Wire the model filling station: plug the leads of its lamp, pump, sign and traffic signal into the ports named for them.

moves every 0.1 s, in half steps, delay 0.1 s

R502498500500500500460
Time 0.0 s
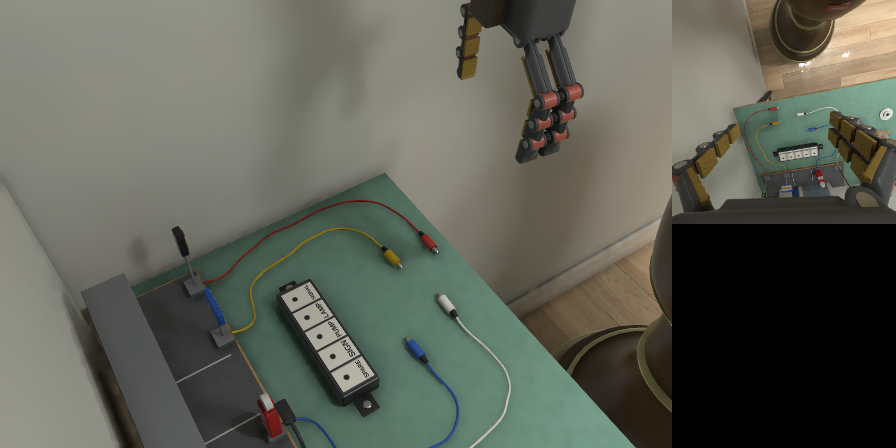C550 R539616389500600500538500407132e622483390

R497504492500502500460
R490516477500506500460
R484532460500512502500
R478548447500520502500
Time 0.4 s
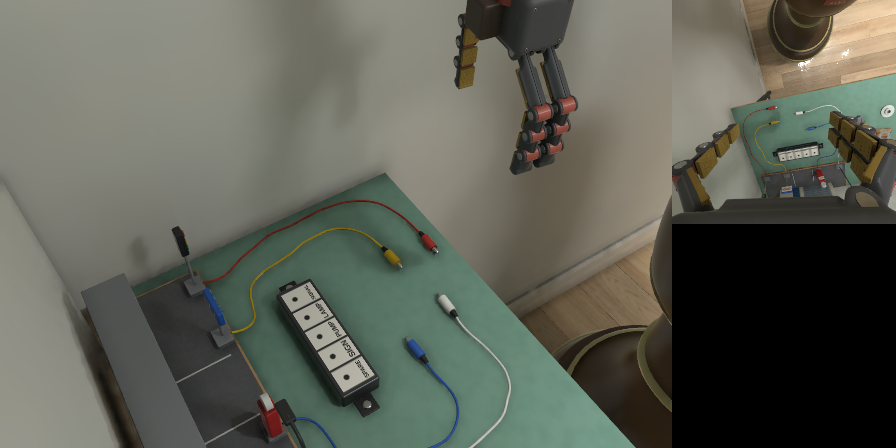C550 R538619385500600500535500406132e620483389

R472558438502530502500
R469566430503542504460
R468570428501550506460
R471568434501556506460
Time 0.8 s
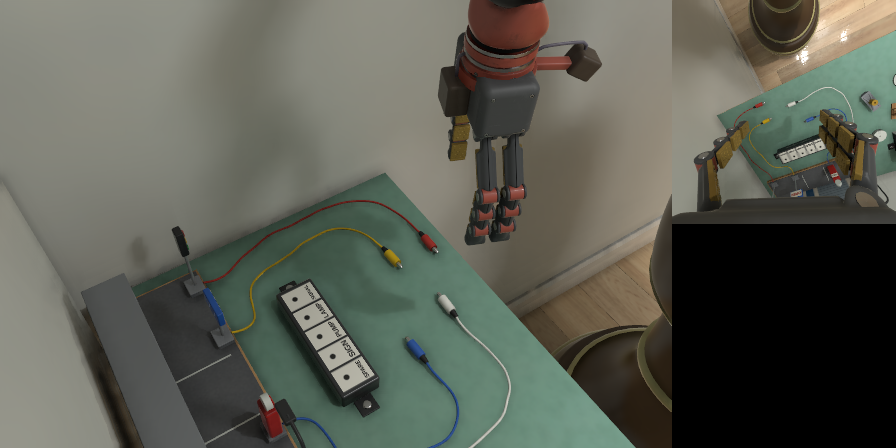C550 R531632371499600503509503400105e608489383

R475562441501560506460
R478556447501560506460
R481554454501560508460
R484552460501560508460
